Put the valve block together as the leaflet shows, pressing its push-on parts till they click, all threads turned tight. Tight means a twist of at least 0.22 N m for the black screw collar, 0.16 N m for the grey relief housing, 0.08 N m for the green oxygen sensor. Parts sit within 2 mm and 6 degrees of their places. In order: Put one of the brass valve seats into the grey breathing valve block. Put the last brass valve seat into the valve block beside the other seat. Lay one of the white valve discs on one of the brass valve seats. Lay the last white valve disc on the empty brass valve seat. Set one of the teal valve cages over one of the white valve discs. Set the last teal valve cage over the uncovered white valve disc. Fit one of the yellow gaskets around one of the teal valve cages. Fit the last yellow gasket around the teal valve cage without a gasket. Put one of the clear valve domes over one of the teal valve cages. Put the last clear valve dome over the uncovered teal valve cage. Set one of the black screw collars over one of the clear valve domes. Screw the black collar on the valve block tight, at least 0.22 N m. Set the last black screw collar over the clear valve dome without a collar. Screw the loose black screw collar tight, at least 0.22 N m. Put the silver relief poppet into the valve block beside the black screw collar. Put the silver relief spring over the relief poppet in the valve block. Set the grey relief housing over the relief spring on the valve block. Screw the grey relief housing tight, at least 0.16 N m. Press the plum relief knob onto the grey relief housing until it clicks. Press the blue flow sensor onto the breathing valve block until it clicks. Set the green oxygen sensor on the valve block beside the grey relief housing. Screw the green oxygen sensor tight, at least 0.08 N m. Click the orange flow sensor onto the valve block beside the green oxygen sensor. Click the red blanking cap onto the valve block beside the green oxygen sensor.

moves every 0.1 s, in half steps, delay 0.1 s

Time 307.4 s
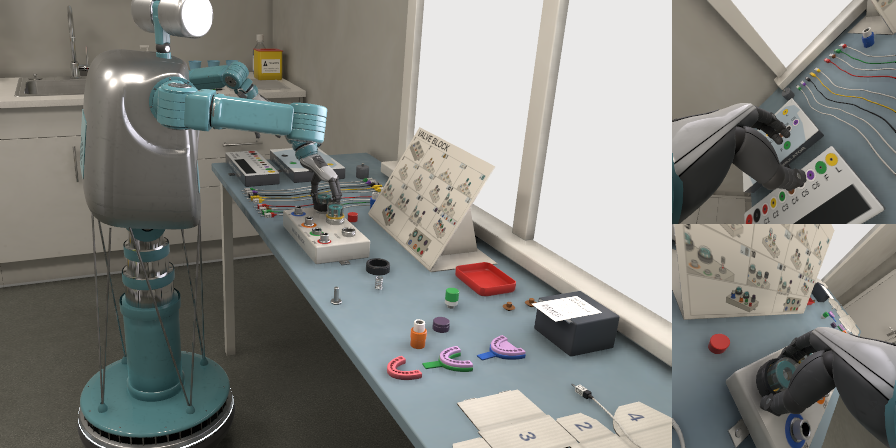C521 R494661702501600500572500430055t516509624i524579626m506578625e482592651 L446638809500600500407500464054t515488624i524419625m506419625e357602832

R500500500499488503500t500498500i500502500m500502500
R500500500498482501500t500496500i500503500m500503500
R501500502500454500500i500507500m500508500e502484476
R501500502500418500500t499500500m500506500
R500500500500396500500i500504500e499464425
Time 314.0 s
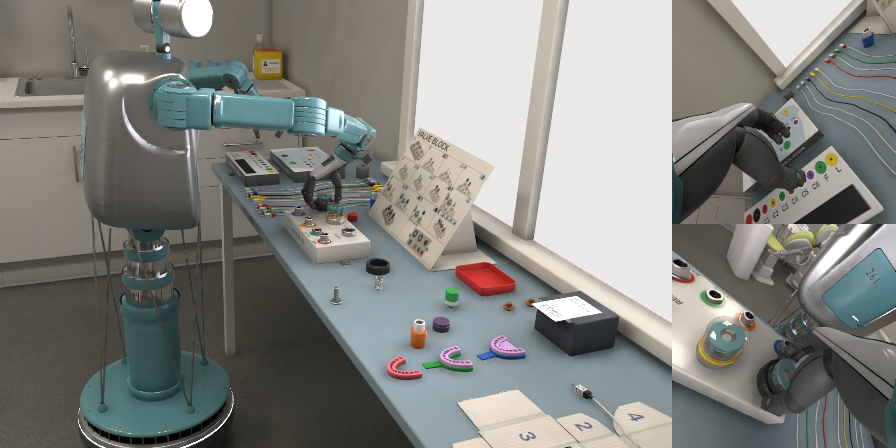C521 R493661702501600499400501498052t515509625i524576625m506577625e482590649 L446638809500600500407500464054t515488624i524419625m506419625e357602832

R501500502500608500500e496490403
R504500503502608499500
R503500501502608499500e486480405
R504500500502608499500
R504500500501600502500e482462435
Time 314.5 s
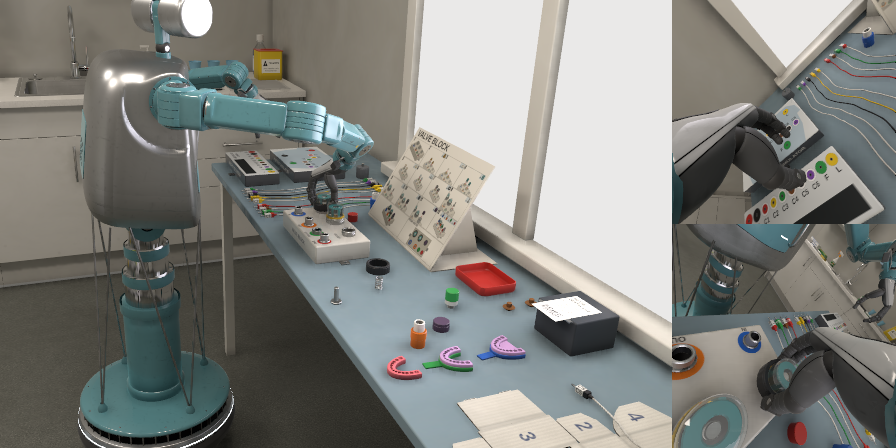C521 R493661703501600499441501581052t515510625i524576626m506577625e480586626 L445638809500600500407500464054t515488624i524419625m506419625e357602832

R503500498502586499500
R503502498500576500500
R503500498500564500500e497428511
R503500498500546500500
R503500496500532500500
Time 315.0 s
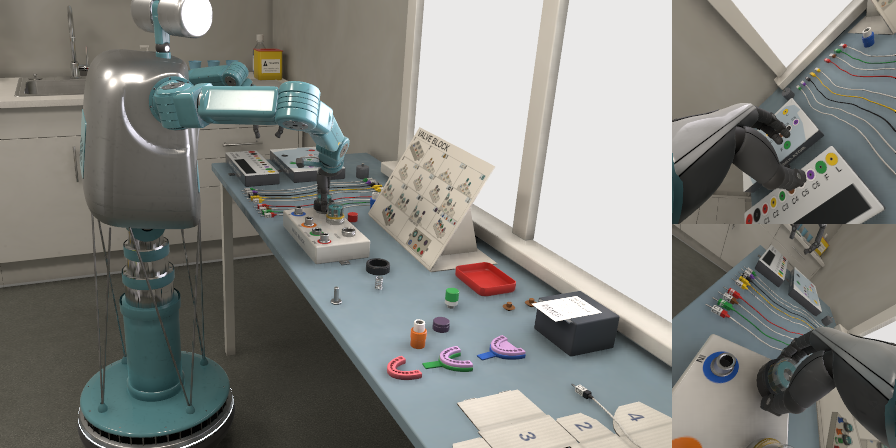C521 R494661703500600500506500600052t515510625i524576626m506577625e478571624 L446638809500600500407500464054t515488624i524419625m506419625e357602832

R500500496500524500500e498450533
R500500496500522500500
R498502497500524500500
R500502496499524498500
R502500495499526498500
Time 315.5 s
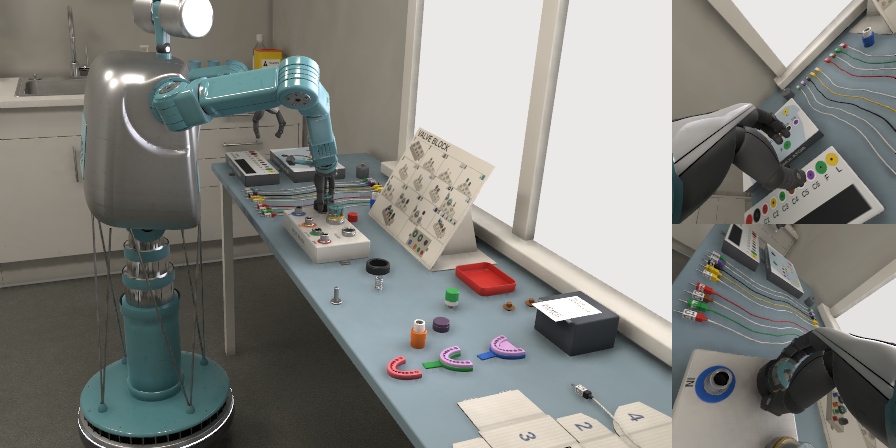C521 R494661703499600500529500596052t514510625i524576626m506577625e477570623 L446638809500600500407500464054t515488624i524419625m506419625e358602832

R501500497497526499500
R500502496498544501500
R502502495498576501500
R502502495499600498500
R502500495499608498500e515544540
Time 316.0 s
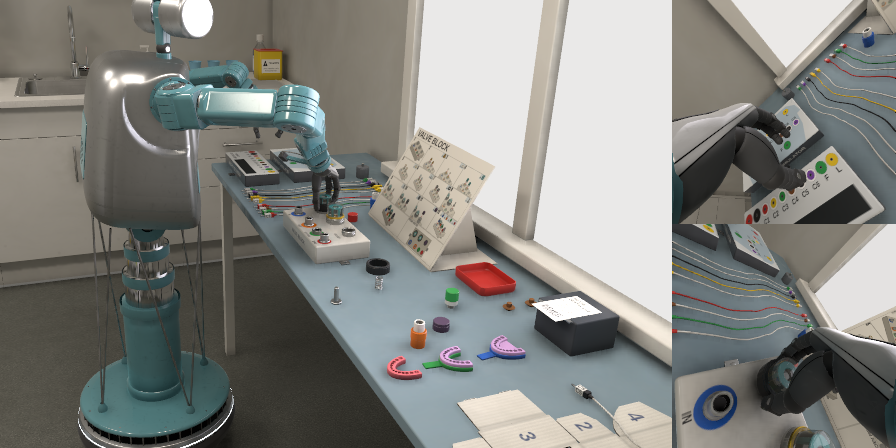C521 R494661703499600500568501574052t515510625i524576626m506577625e478583620 L446638809500600500407500464054t515488624i524419625m506419625e357602832

R502500495499608498500
R502500495499608498500e520528581
R499500494499608498500e517522591
R499500494498608501500t499520498i499488498e512516594
R499500494498608501500
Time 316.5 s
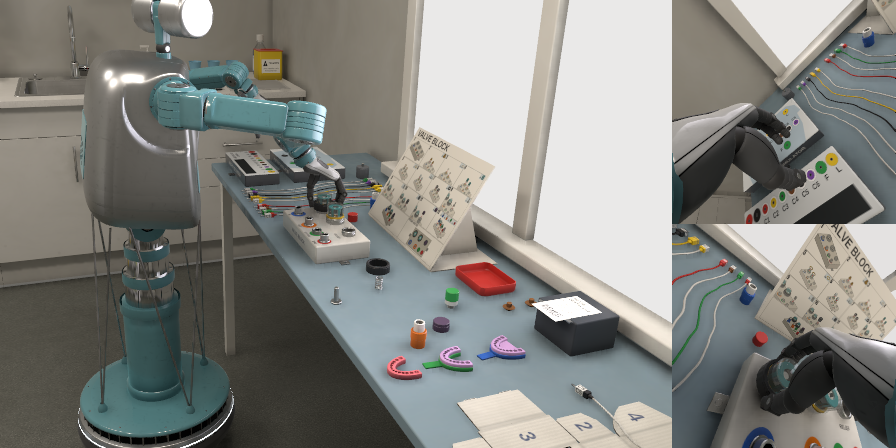C521 R495661703500600501599500487052t513510624i524576626m507577625e482589639 L446639809500600500407500464054t515488624i524419625m506419625e357602832

R496500493497608499500t505520498e498526579
R494500494497582499500t510521498i498490498e497516557
R496500500498542501500t515520499i497490498e499502531
Rt518520499i497489498m500491498
Rt520519499i496488498
